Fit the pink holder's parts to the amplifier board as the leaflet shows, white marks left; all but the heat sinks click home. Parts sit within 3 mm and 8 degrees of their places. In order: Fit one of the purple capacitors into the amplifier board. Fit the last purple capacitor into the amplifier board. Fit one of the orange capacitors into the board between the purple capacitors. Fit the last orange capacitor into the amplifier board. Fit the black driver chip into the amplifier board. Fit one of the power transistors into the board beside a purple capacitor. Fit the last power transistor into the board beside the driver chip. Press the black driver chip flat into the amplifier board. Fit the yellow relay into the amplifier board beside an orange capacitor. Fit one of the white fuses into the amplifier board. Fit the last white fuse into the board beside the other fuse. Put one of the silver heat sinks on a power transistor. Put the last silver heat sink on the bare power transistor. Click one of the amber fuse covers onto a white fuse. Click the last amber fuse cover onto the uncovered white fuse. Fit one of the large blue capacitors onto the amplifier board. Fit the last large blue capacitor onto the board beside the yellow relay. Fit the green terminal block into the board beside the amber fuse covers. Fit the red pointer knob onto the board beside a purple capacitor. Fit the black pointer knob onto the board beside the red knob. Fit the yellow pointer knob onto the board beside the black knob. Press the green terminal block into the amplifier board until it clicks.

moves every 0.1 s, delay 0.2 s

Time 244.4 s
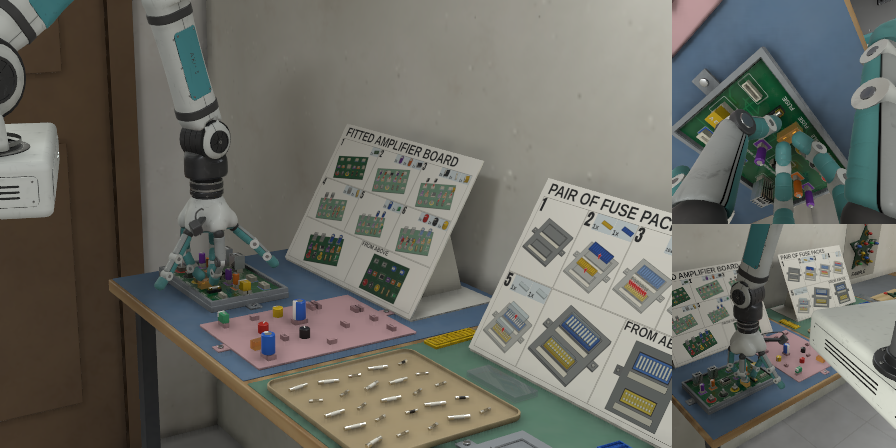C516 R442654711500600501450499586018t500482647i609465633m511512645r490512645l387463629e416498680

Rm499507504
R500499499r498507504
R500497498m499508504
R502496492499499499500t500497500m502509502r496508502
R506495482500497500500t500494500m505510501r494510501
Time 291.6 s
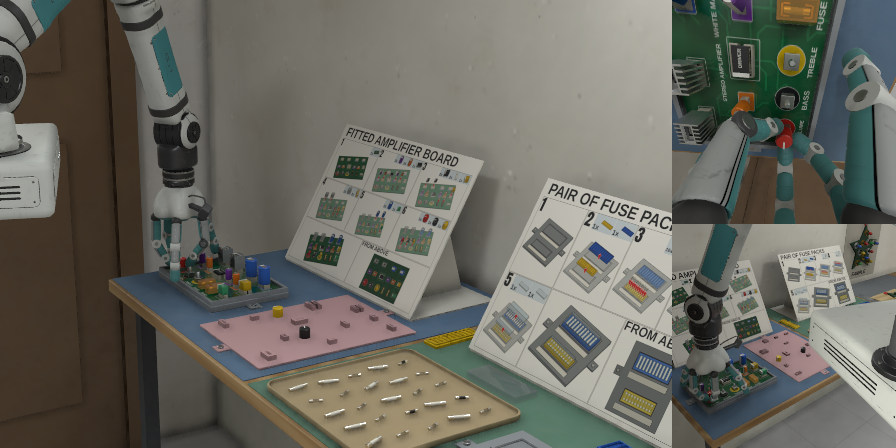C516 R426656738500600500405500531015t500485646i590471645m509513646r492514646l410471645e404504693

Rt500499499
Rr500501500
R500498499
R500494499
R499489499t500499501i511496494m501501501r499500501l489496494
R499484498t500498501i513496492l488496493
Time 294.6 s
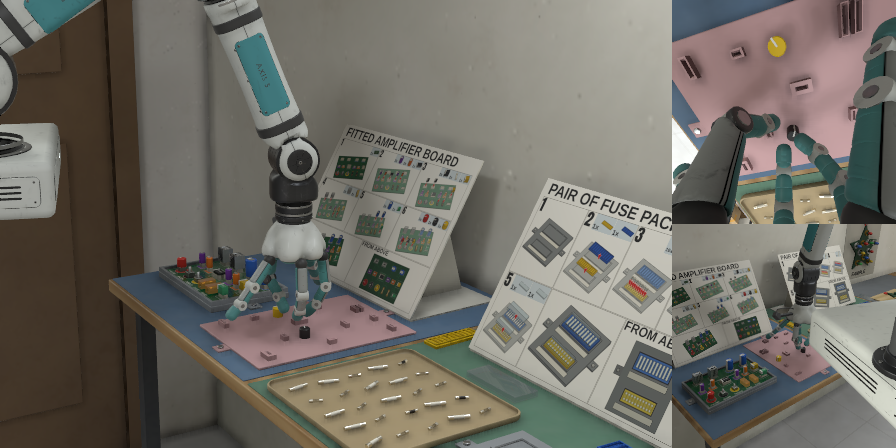C516 R483652661500600500575500433025t500480646i610464631m512516646r488516646l389464631e438499647

hold
hold
hold
R501503500
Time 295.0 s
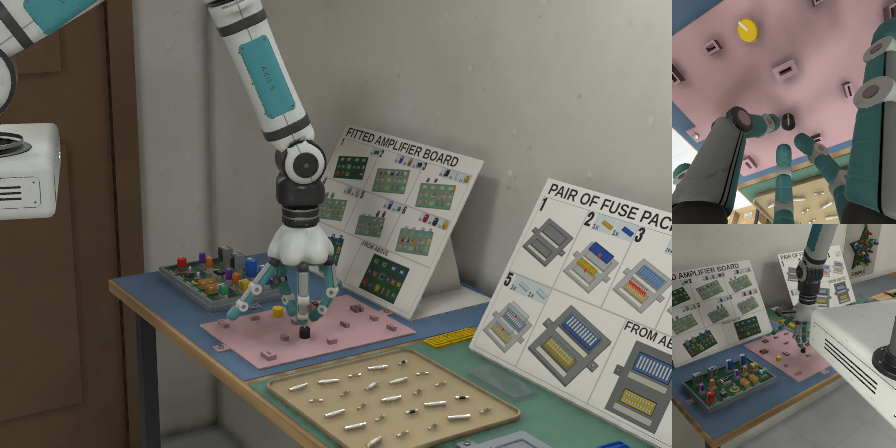C516 R485653658500600500566500425025t500480646i610464631m512516646r488516646l389464631e438500646

R503507500
R503511499499501500500
R501513499
R500511499500500500500
R499507499
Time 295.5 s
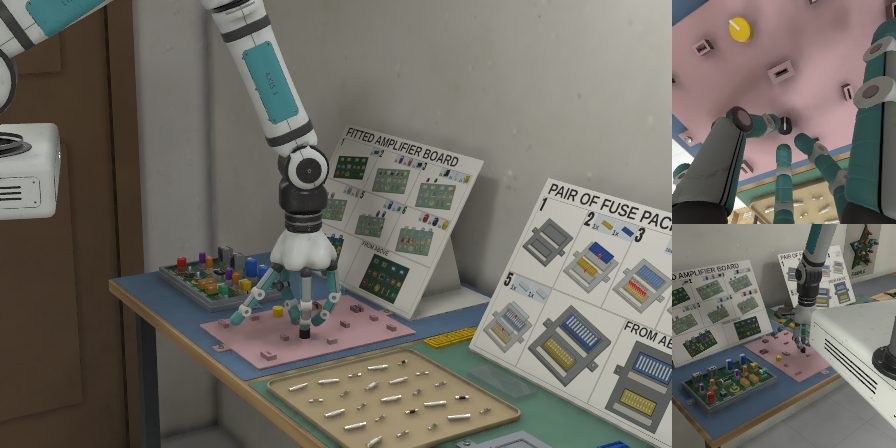C516 R486656658500600500566500425025t500480646i610464631m512516646r488516646l389464631e440503646

hold
R499500499
Rt500501500i502499498m499499500r501499500l498499498
Rt500505500m497496500r503496500
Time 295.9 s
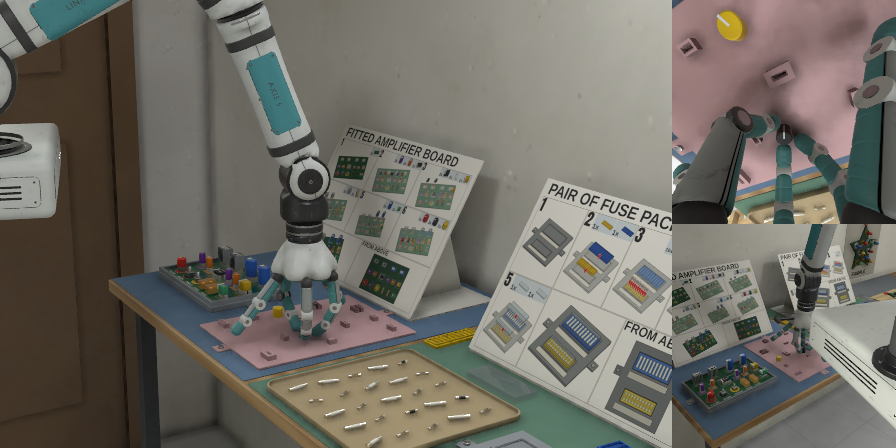C516 R486659658500600499566500425025t500480646i610464631m512516646r488516646l389464631e442505647

R500500499
Rt500505500m497496500r503496500
Rt500505500i502499498m497496500r503496500
Rt500501500m500499500r501499500
Rt500508495i500500499m495493495r505493495l500500499
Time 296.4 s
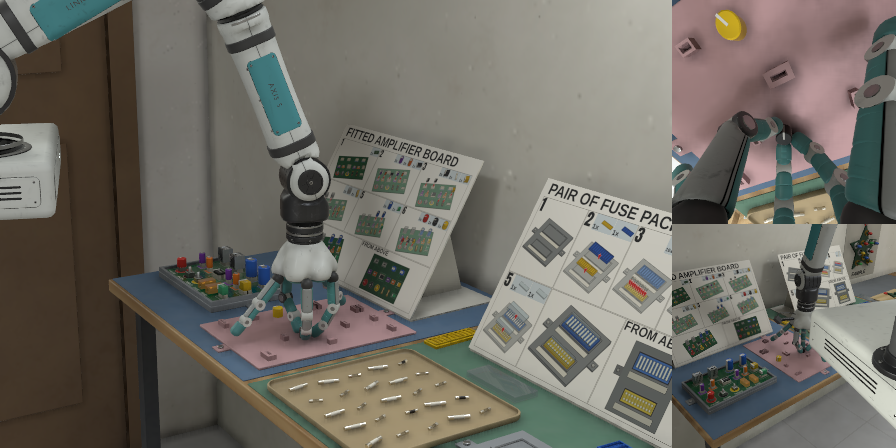C516 R486659658500600499566500425016t500484647i611464631m509513647r490513647l389464631e442506647

Rt500517489i497501503m491487490r510487490l503501502
Rt500522484i494502505m488483486r512483486l505502505
Ri494502505m488485488r512484488l505502504
Ri494502505l504501503
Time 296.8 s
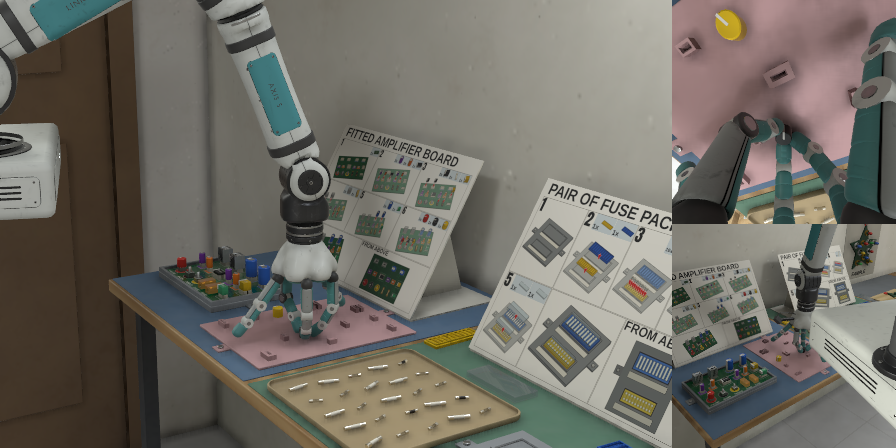C516 R486660658500600499566500425012t500486646i609465633m508511646r491511646l393465634e442506647

Rt500520486i494502505m489485488l504501503
Rl506502504
Rr512484487l504501503
hold
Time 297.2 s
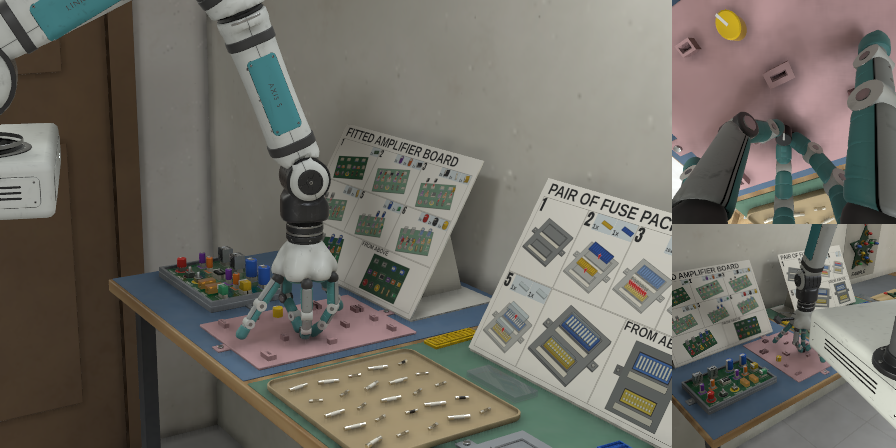C516 R486659658500600499566500425012t500487645i602467639m508511646r491511646l398467638e442506647

R499499499t500520487l502501501
R498496500l499500500
R496491503
R489480512500498500500l502501501
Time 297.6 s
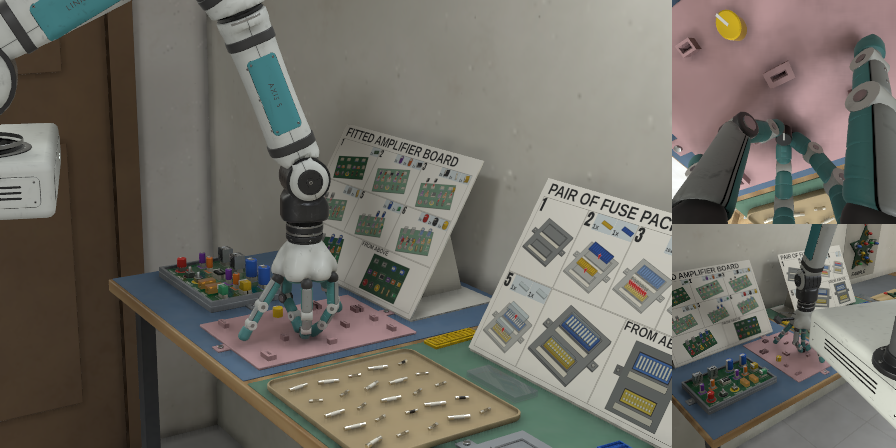C516 R486659658500600499566500425012t500486645i600467640m508511646r492511646l402468641e442506647

R480472523500495500500
R470471536500493500500
R462476546501491500500l503501502
R458486552501490500500
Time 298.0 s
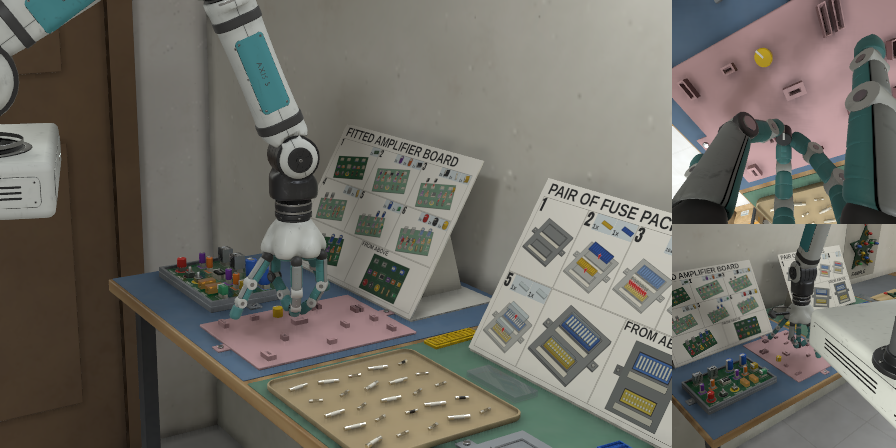C516 R480651666500600499569499428012t500486645i600467640m508511646r492511646l404469642e437499649

R456495553500491500500
R456499553500491501500
R456500552501490501500
R456502552501490501500
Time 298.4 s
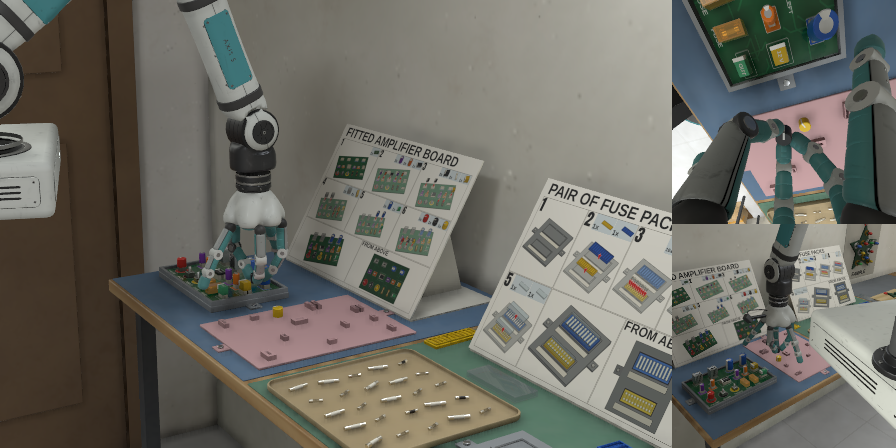C516 R463646689501600499578499438012t500486645i600467640m508511646r492511646l406470643e425492662

R457504553501491500500
R457507553501491500500
R459510550501491501500
R466510541501492501500
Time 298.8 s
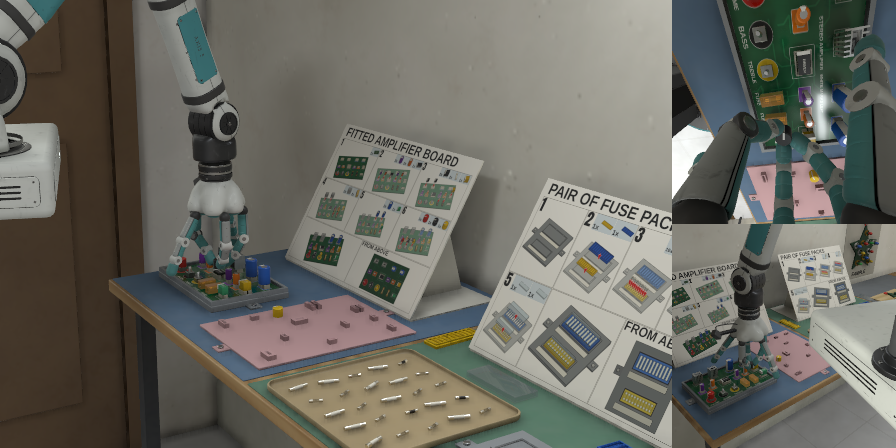C516 R444647712501600499587499450012t500486645i600467640m508511646r492511646l406470644e414493675

R475508529501494501500
R486505516
R495502506501499500500
hold
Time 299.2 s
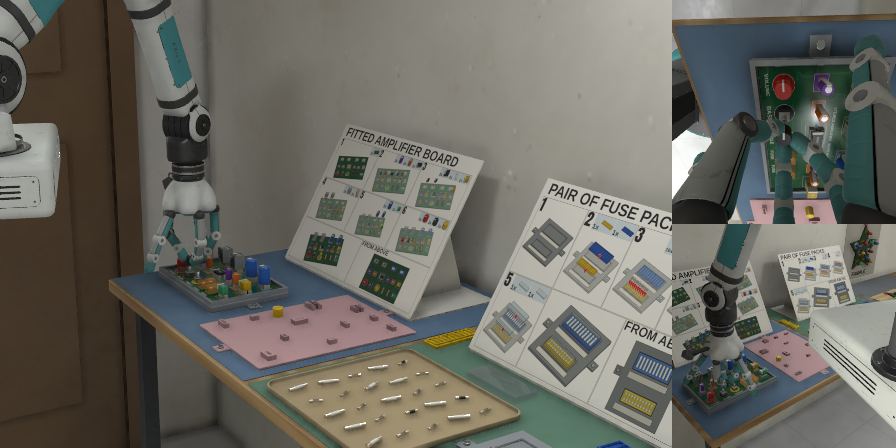C516 R432651729500600499591500459012t500486645i600467640m508511646r492511646l406470644e407498687

R499500499
hold
hold
hold
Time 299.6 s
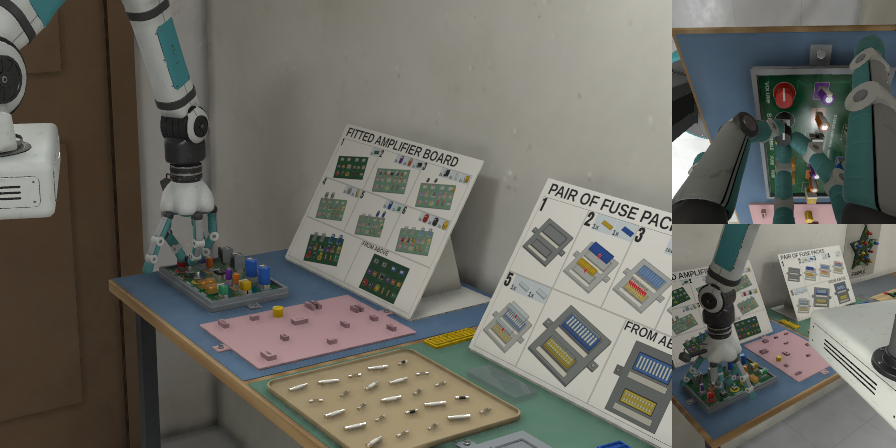C516 R431652729500600500592500460012t500486645i600467640m508511646r492511646l406470644e406499688

R500501500500499500500
R500504500500498500500
R500506499
R499506499
R499506499
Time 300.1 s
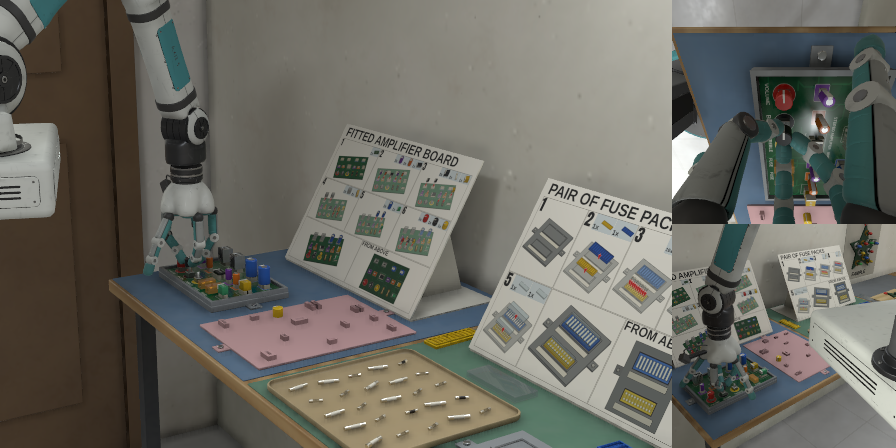C516 R431653730500600500592500461012t500486645i600467640m508511646r492511646l406470644e406500689

R499505499
R499504499
R499504499
R499505499
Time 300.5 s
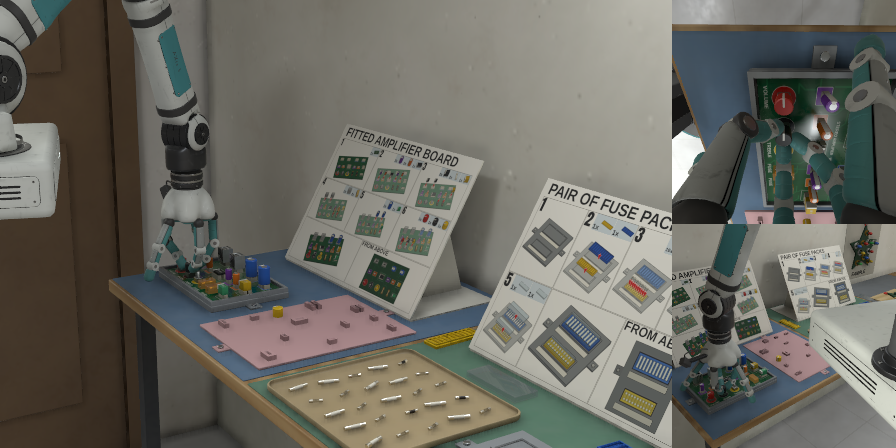C516 R431655730500600500592500461012t500486645i600467640m508511645r492511646l406470644e407502690

R499506499
R499506499
R499506499
hold
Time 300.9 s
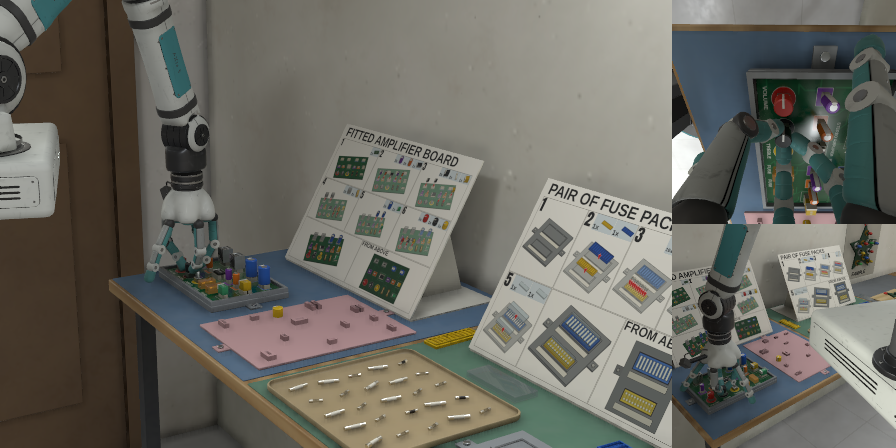C516 R431656730500600500592500461011t500486645i600467640m507511645r492511645l406470644e407502690

Rm490486490l500500499
hold
Rl501500500
R500500499t500515491m493489493r509488492l502500501
R499500499t500505497m498496498r503496498l501500501
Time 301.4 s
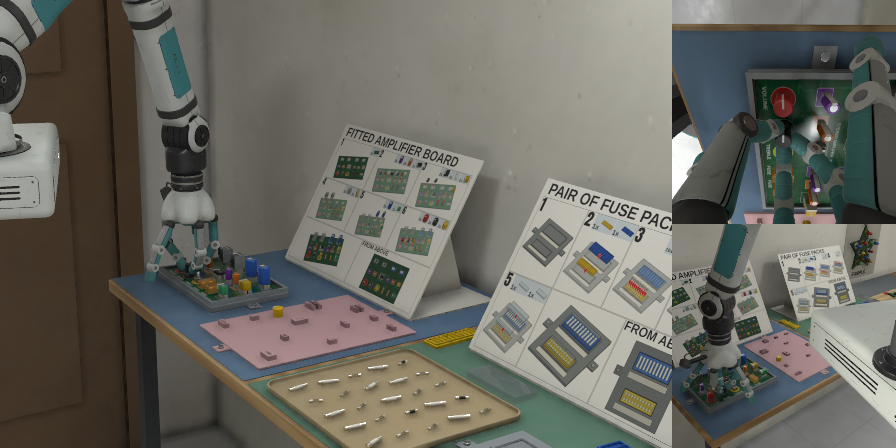C516 R431656730500600500592500461011t500487645i600467640m507511645r491512645l407470643e407503690

R499503499t500500499m499500500r500501500l499500500
R499502499t500499500m500500499l499500500
R499501499m500500499r500500499
Rt500499500m501500499r500500499
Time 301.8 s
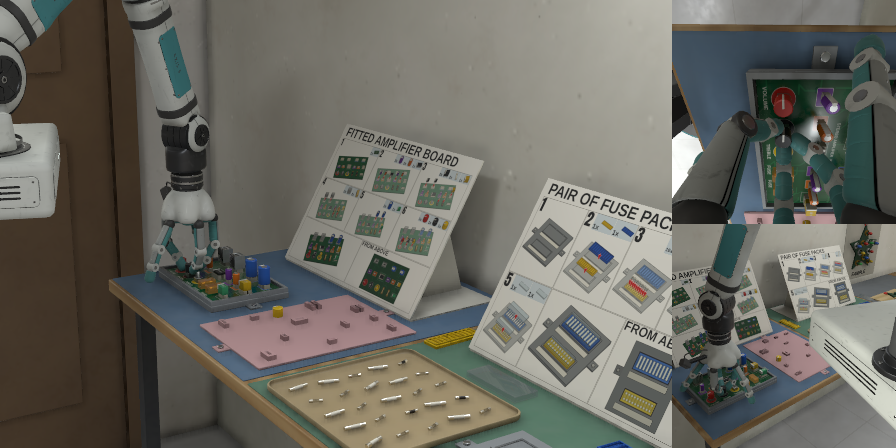C516 R431656730500600500592500461014t500485645i600467640m508512646r491513646l407470644e407502690

R499499498t500499500m501501500
Rr499500500
R499498499
hold
R499499499
hold
R499498499
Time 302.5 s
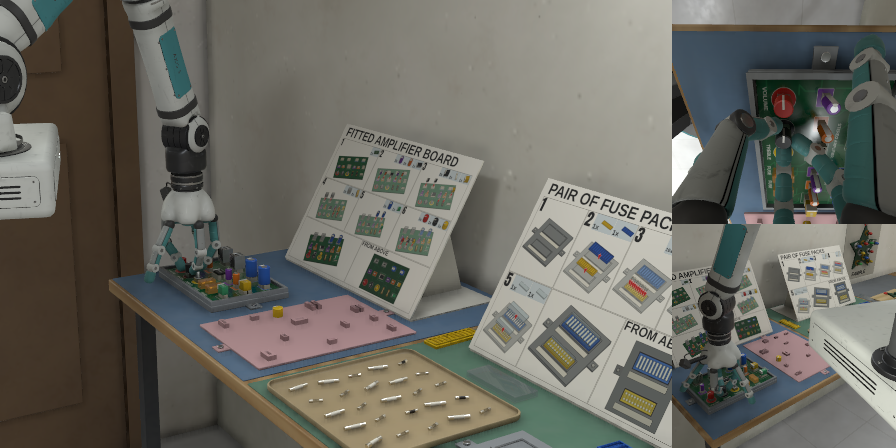C516 R431656730500600500592500461017t500484646i600467640m509514645r489514645l407470644e407502690

R499494499
R500489498
R502484496500498500500r501500500
R505481493500495500500t500499500r500501500
R515486483500486500500t500497500i505498496m502502500l492497495
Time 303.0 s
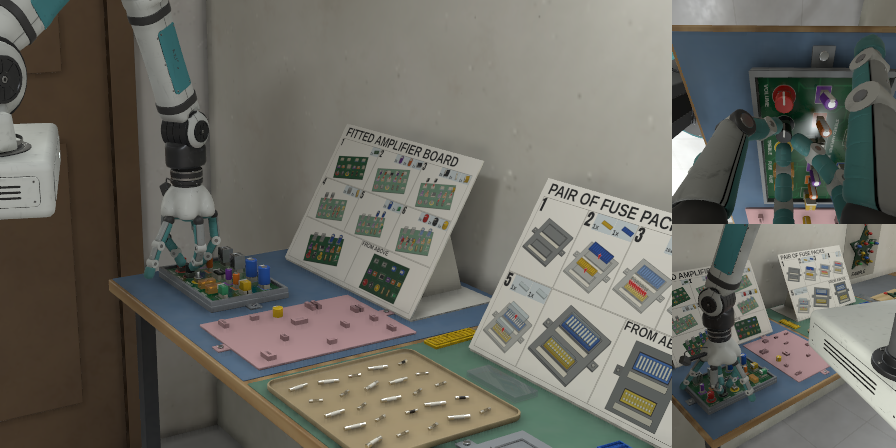C516 R431653729500600500592500462018t500484646i600467640m509514645r489514646l407470644e407501689

R526494470500476500500t500497501i507498495m502502501r499502501l486496491
R535499461500468500500t500497501i507498495m503502501r499502501l486496490
R539500457500465500500i506498495m502502501r499502501l489496491
R540501456500463500500i505499496
